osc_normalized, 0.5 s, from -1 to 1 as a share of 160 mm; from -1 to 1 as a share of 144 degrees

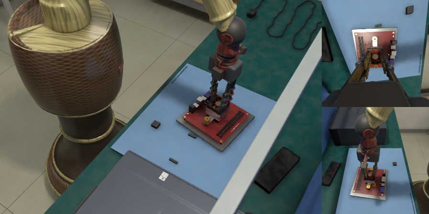R 574 -153 120, 0 0 -100, -85 53 0, 33. Camera 521 -964 997, -11 64 -76, 99 17 0

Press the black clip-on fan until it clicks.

[0.051, -0.012, 0.107, 0.001, 0.003, 0.000, 0.52]
